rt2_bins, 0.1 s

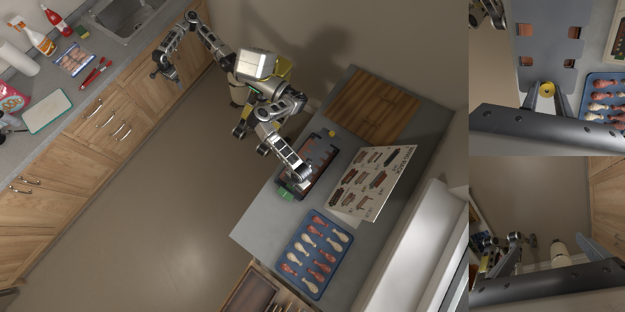R 308 -458 178, 0 0 -100, 0 -100 0, 110. L 376 446 166, 0 0 -100, 20 98 0, 29. Base. Camera 679 444 1281, -20 -27 -94, -63 77 -9

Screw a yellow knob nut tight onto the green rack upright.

0 128 128 128 128 128 128 0 128 128 128 129 129 81 212 128 128 128
